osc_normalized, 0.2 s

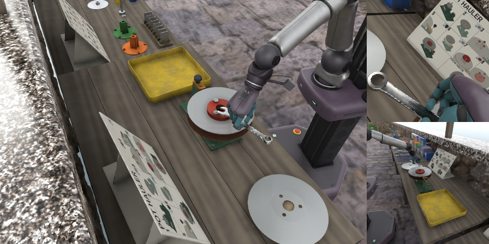R 568 257 940, -7 2 -100, 85 53 -5, 5, tips 18 30 107, 19 58 109, 7 44 66, -10 42 59, -21 40 53. Base. Camera 917 863 1674, -16 -66 -73, -97 22 1

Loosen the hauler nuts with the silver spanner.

[0.003, 0.002, -0.074, 0.001, 0.000, -0.008, 1.00, 0.000, 0.000, 0.000, 0.000, 0.000, 0.000, 0.000, 0.000, 0.000, 0.000, 0.000, 0.000, 0.000, 0.000, 0.000, 0.000, 0.000, 0.000]
